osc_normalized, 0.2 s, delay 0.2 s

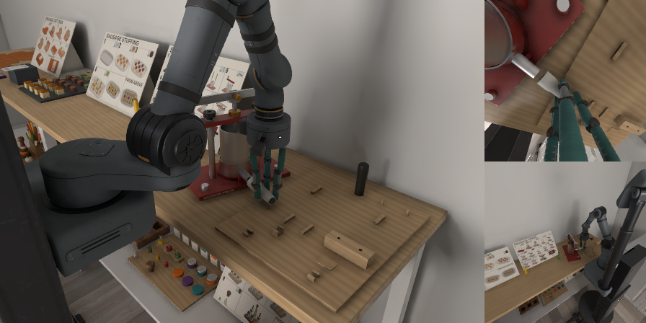R 449 -95 40, 0 0 -100, 94 -34 0, 35. Base. Camera -152 -612 546, 62 62 -47, 71 -71 0

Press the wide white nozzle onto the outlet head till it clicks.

[0.009, 0.022, 0.002, 0.000, 0.000, 0.000, 1.00, 0.000, 0.000, 0.000]
